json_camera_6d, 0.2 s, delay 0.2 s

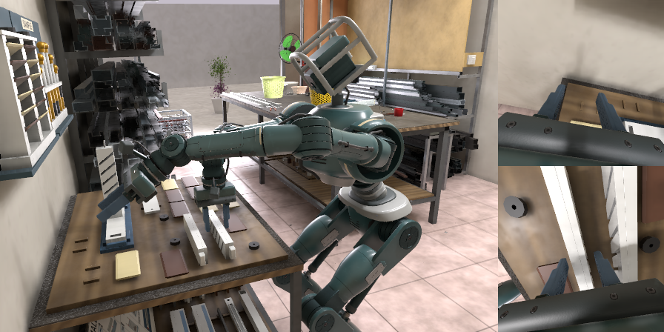R -94 172 1058, 3 96 29, -94 13 -31, 45. L -322 98 809, -76 64 -9, -33 -27 90, 54. Base. Camera 532, -3 -95 -30
{"right": {"position": [-0.094, 0.172, 1.058], "rotation": [0.329, 0.267, -0.906, -0.944, 0.126, -0.305], "gripper": 0.045}, "left": {"position": [-0.322, 0.098, 0.809], "rotation": [-0.555, -0.717, -0.421, -0.333, -0.272, 0.903], "gripper": 0.054}, "base": [0.000, 0.000, 0.000]}

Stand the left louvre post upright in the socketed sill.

{"right": {"position": [-0.093, 0.184, 1.061], "rotation": [0.329, 0.267, -0.906, -0.944, 0.126, -0.305], "gripper": 0.045}, "left": {"position": [-0.322, 0.098, 0.809], "rotation": [-0.554, -0.718, -0.420, -0.333, -0.272, 0.903], "gripper": 0.054}, "base": [0.000, 0.000, 0.000]}
